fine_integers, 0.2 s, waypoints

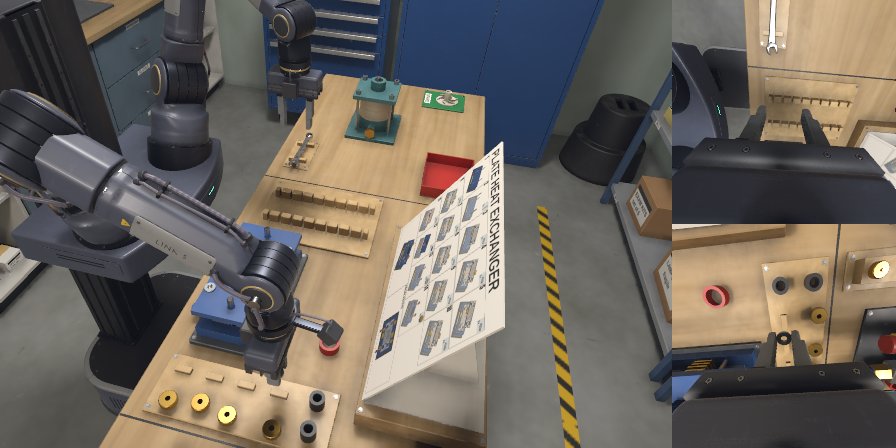R 511 -393 87, 1 0 -100, 0 -100 0, 21. L 371 155 202, 0 0 -100, 100 0 0, 50. Base. Camera 668 -753 756, -15 72 -67, 97 24 4
51071,-39293,8720,31414,6,115,2070,37086,15494,20234,22180,22245,35,4986,0,0,0

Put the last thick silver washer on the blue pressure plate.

50362,-37889,12831,31418,10,59,0,37097,15493,20229,22172,22237,44,4986,4,-3,-2
